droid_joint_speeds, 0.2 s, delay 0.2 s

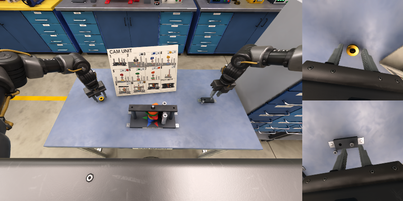R joints 94 42 -126 84 -57 6 -52, 549 -403 921, 0 0 -100, 9 -100 0, 31. L joints 83 36 -115 79 -60 0 -10, 555 336 873, 0 0 -100, 57 -82 0, 50. Torso joints 839. Base. Head 0 57. Camera 120 0 1522, 54 0 -84, 0 -100 0

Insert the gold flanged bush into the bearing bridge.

[0.00, 0.00, 0.00, 0.00, 0.00, 0.00, 0.00, 0.71, 0.00, 0.00, 0.00, 0.00, 0.00, 0.00, 0.00, 0.83, 0.000, 0.000, 0.000, 0.00, 0.00, 0.00]
